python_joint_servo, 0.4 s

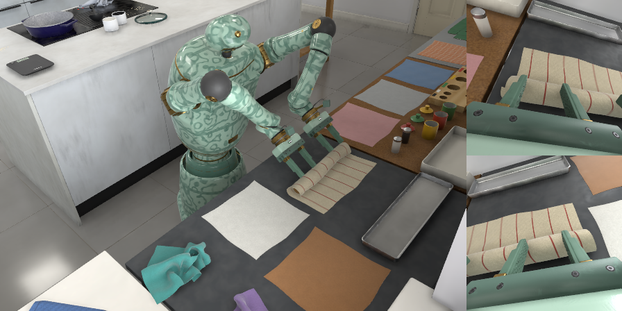R joints 144 12 -139 121 -161 73 112, 614 -94 844, 82 0 -58, 0 -100 0, 60. L joints 144 11 -139 122 -160 74 113, 609 91 845, 82 0 -58, 1 -100 1, 60. Torso joints 143. Base. Camera 1232 -1026 1734, -58 55 -60, 72 69 -6
right.servo_j([2.510, 0.208, -2.425, 2.120, -2.806, 1.276, 1.949])
right.gripper.move(0.060)
left.servo_j([2.517, 0.195, -2.422, 2.132, -2.797, 1.288, 1.968])
left.gripper.move(0.060)
torso.move(0.143)
base.move(0.000, 0.000, 0.000)

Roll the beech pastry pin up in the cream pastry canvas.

right.servo_j([2.509, 0.206, -2.424, 2.127, -2.810, 1.284, 1.951])
left.servo_j([2.516, 0.193, -2.422, 2.139, -2.801, 1.297, 1.971])
